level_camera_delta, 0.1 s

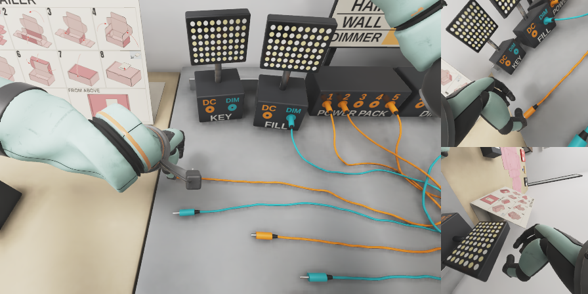R 6 132 456, 7 82 57, -99 0 13, 8, tips 15 25 91, 15 54 92, 6 37 62. L -83 351 228, 0 100 0, -12 0 -99, 10, tips 14 -23 90, 14 -56 91, 6 -36 62. Base. Head 0 34. Camera 1203, 0 79 61, 100 0 0

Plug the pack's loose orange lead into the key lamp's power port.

R501500500500500500499t500500500i500500500m500500500 L505530500500501500501t500500500i500500500m500500500 B500500500 E499499
